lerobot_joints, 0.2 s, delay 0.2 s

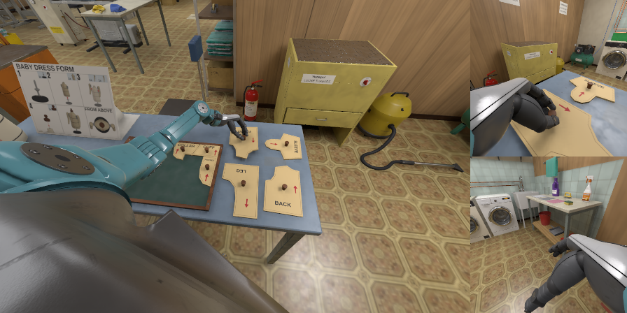R joints -23 0 -18 144 120 97 -58, 294 -311 89, 64 -18 -75, -33 -94 -6, 96, tips 15 -12 123, 21 106 124, 4 106 125. L joints 35 37 -10 58 84 -54 -9, 590 358 36, 7 -66 -75, -100 -9 -1, 11, tips 15 -33 125, 21 -59 126, 4 -58 125. Torso joints 314. Base. Head 38 50. Camera 126 47 565, 50 39 -77, 61 -79 0
{"right_j1.pos": -23.0, "right_j2.pos": 0.4, "right_j3.pos": -18.3, "right_j4.pos": 144.2, "right_j5.pos": 120.5, "right_j6.pos": 97.4, "right_j7.pos": -58.1, "right_grip.pos": 100, "right_thumb_x.pos": 15.0, "right_thumb_y.pos": -12.0, "right_thumb_z.pos": 123.1, "right_index_x.pos": 21.2, "right_index_y.pos": 105.6, "right_index_z.pos": 124.3, "right_middle_x.pos": 4.0, "right_middle_y.pos": 106.3, "right_middle_z.pos": 125.3, "left_j1.pos": 35.2, "left_j2.pos": 36.7, "left_j3.pos": -10.4, "left_j4.pos": 57.8, "left_j5.pos": 83.8, "left_j6.pos": -54.4, "left_j7.pos": -8.7, "left_grip.pos": 11, "left_thumb_x.pos": 14.7, "left_thumb_y.pos": -33.0, "left_thumb_z.pos": 124.5, "left_index_x.pos": 21.1, "left_index_y.pos": -59.2, "left_index_z.pos": 125.8, "left_middle_x.pos": 3.9, "left_middle_y.pos": -58.0, "left_middle_z.pos": 125.3, "t1.pos": 314.3, "forward.pos": 0.0, "left.pos": 0.0, "turn_left.pos": 0.0, "pan.pos": 37.7, "tilt.pos": 50.4}

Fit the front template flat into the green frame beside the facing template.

{"right_j1.pos": -23.0, "right_j2.pos": 0.4, "right_j3.pos": -18.2, "right_j4.pos": 144.2, "right_j5.pos": 120.5, "right_j6.pos": 97.4, "right_j7.pos": -58.1, "right_grip.pos": 100, "right_thumb_x.pos": 15.0, "right_thumb_y.pos": -12.0, "right_thumb_z.pos": 123.1, "right_index_x.pos": 21.2, "right_index_y.pos": 105.6, "right_index_z.pos": 124.3, "right_middle_x.pos": 4.0, "right_middle_y.pos": 106.3, "right_middle_z.pos": 125.3, "left_j1.pos": 34.9, "left_j2.pos": 38.5, "left_j3.pos": -10.4, "left_j4.pos": 62.1, "left_j5.pos": 82.9, "left_j6.pos": -55.6, "left_j7.pos": -4.3, "left_grip.pos": 0, "left_thumb_x.pos": 15.2, "left_thumb_y.pos": -38.8, "left_thumb_z.pos": 123.2, "left_index_x.pos": 20.7, "left_index_y.pos": -54.0, "left_index_z.pos": 124.2, "left_middle_x.pos": 4.0, "left_middle_y.pos": -56.4, "left_middle_z.pos": 124.6, "t1.pos": 314.3, "forward.pos": 0.0, "left.pos": 0.1, "turn_left.pos": 0.0, "pan.pos": 37.6, "tilt.pos": 50.4}
